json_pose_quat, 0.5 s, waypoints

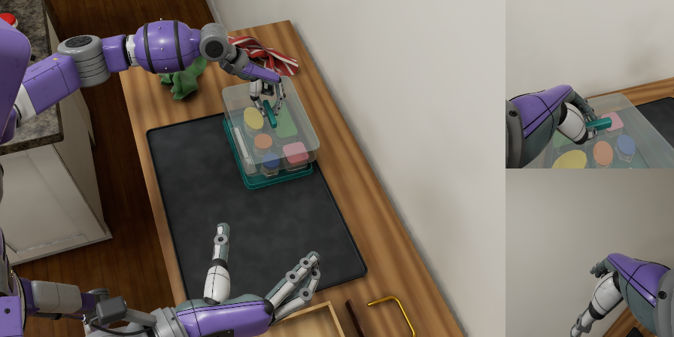R 461 -208 1378, 65 75 -13, 76 -64 7, 96, tips 15 -12 123, 21 106 124, 4 106 125, -13 107 122. L 660 266 1016, 3 -48 -88, -100 -2 -2, 9, tips 15 -34 124, 24 -58 125, 7 -58 125, -10 -43 55. Base. Camera 361 -394 1897, 20 49 -85, 95 -32 4
{"right": {"position": [0.461, -0.208, 1.378], "rotation": [0.253, -0.672, -0.339, -0.608], "gripper": 0.096, "thumb": [0.015, -0.012, 0.123], "index": [0.021, 0.106, 0.124], "middle": [0.004, 0.106, 0.125], "ring": [-0.013, 0.107, 0.122]}, "left": {"position": [0.660, 0.266, 1.016], "rotation": [0.164, 0.690, -0.681, 0.184], "gripper": 0.009, "thumb": [0.015, -0.034, 0.124], "index": [0.024, -0.058, 0.125], "middle": [0.007, -0.058, 0.125], "ring": [-0.010, -0.043, 0.055]}, "base": [0.000, 0.000, 0.000]}

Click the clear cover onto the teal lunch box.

{"left": {"position": [0.661, 0.265, 0.968], "rotation": [0.165, 0.689, -0.681, 0.184], "gripper": 0.000, "thumb": [0.015, -0.051, 0.118], "index": [0.023, -0.051, 0.123], "middle": [0.006, -0.049, 0.121], "ring": [-0.010, -0.043, 0.056]}}
